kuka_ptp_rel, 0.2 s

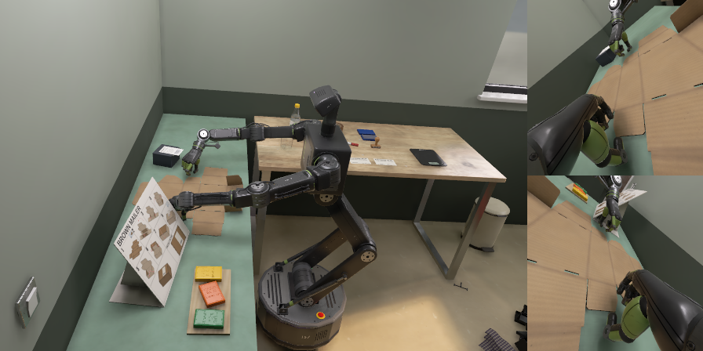R joints 71 26 -64 40 110 -62 -68, 661 -175 19, 9 19 -98, 41 89 21, 22, tips 16 21 106, 17 73 107, 6 43 74, -10 40 66, -21 39 60. L joints 79 23 -89 29 137 -61 -79, 668 174 19, 8 -19 -98, -37 90 -21, 22, tips 17 -21 106, 16 -73 108, 6 -44 74, -10 -41 66, -21 -40 59. Torso joints 403. Base. Camera 458 1694 1130, -8 -86 -50, -99 4 9

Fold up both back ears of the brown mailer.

R: PTP_REL {A1 -0.21, A2 -0.52, A3 0.03, A4 -0.88, A5 -0.15, A6 0.09, A7 -0.59}
R: GRIP(22.1)
L: PTP_REL {A1 -0.50, A2 -0.54, A3 0.27, A4 -1.08, A5 0.00, A6 0.01, A7 -0.51}
L: GRIP(22.6)
